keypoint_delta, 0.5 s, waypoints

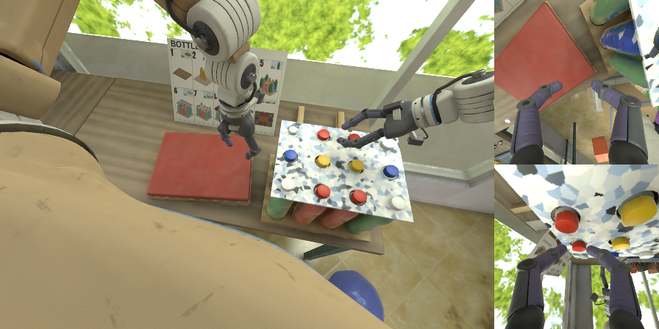R 249 422 322, -58 77 28, -43 0 -90, 30, tips 0 -23 146, 0 24 147. L -23 453 294, 1 100 -1, 78 -1 -63, 46, tips 0 31 145, 0 -31 146. Base. Head 31 61. Camera 1478, 0 88 48, 100 0 0

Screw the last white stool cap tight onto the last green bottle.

R499500500497501497501501505t500500500i500500500 L390546596508500539488499465t500500500i500500500 B500500500
